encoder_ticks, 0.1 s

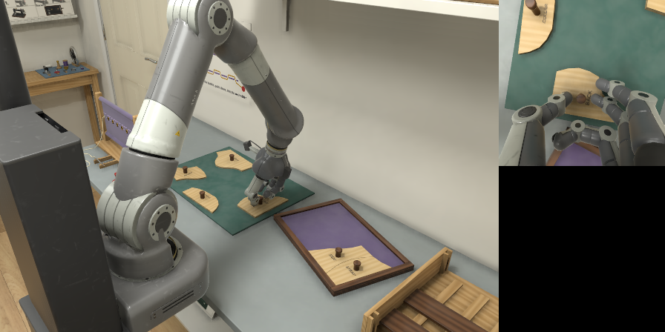R joints -15 28 -8 116 20 47 -36, 525 150 40, -3 28 -96, 99 12 0, 32, tips 0 -29 176, 30 33 178, 0 27 178, -30 -25 119. Torso joints 691. Camera -224 -632 733, 59 65 -48, 74 -67 -1
1873,2367,1959,3369,2278,2577,1635,32,0,-29,176,30,33,178,0,27,178,-30,-25,119,691

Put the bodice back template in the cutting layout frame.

1873,2367,1959,3369,2278,2577,1636,16,0,-21,176,30,33,178,0,16,177,-30,-26,118,691
